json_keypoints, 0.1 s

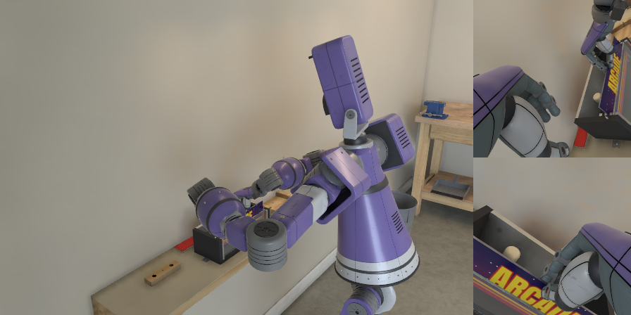R 443 55 140, 16 0 -99, 99 1 16, 0, tips 15 40 123, 23 52 125, 5 52 125, -10 43 55. L 388 313 273, 36 -11 -93, -56 77 -31, 36, tips 16 -22 124, 23 -72 125, 6 -73 126, -10 -40 66. Base. Camera -498 1185 941, 60 -71 -36, -77 -64 -3
{"right": {"points": [423.8, 54.2, 258.9, 432.9, 54.5, 138.9, 452.7, 54.7, 142.1], "thumb": [14.9, 39.9, 123.3], "index": [23.4, 51.8, 125.3], "middle": [5.0, 51.7, 124.8], "ring": [-10.0, 43.2, 54.8]}, "left": {"points": [345.0, 326.8, 384.4, 372.1, 334.5, 264.5, 403.4, 291.7, 281.8], "thumb": [15.6, -21.5, 124.3], "index": [23.4, -72.1, 125.3], "middle": [6.2, -72.6, 125.6], "ring": [-9.8, -40.3, 65.9]}, "base": [0.0, 0.0, 0.000]}

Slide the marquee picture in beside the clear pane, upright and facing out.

{"right": {"points": [423.6, 54.1, 241.9, 433.0, 54.6, 121.9, 452.7, 54.7, 125.1], "thumb": [15.9, 56.9, 117.3], "index": [21.4, 41.8, 121.3], "middle": [5.0, 42.7, 120.8], "ring": [-9.9, 43.2, 54.7]}, "left": {"points": [345.0, 327.0, 384.7, 372.3, 334.7, 264.8, 403.6, 291.8, 282.1], "thumb": [15.5, -21.6, 124.3], "index": [23.4, -72.0, 125.3], "ring": [-9.8, -40.3, 65.2]}, "base": [0.1, -0.1, 0.000]}
